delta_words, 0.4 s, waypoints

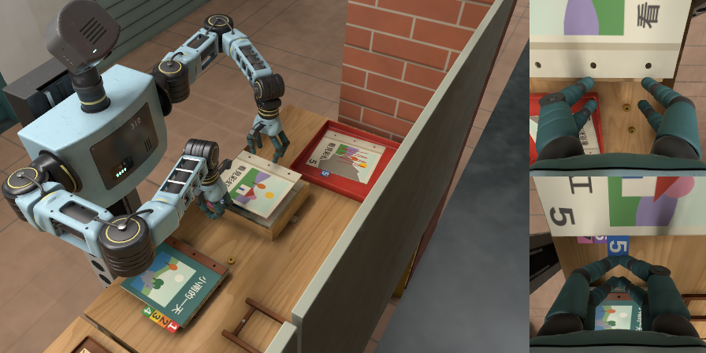R -177 949 806, 3 100 5, 84 0 -55, 0, tips 18 -4 130, 19 7 131, -19 6 130, -19 -5 131. L -34 942 1028, -6 99 -10, -84 0 55, 61, tips 19 39 131, 19 -39 131, -19 -38 131, -19 39 131. Base. Camera 1048, -3 71 70, 100 5 0

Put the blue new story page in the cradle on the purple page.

R right 9 down 2 away 10 tipright 1t501510495i500483492m500484492r500516492 L right 4 down 3 tipaway 0 open 1t503498500i500499500m500500500r500501500 B500500500
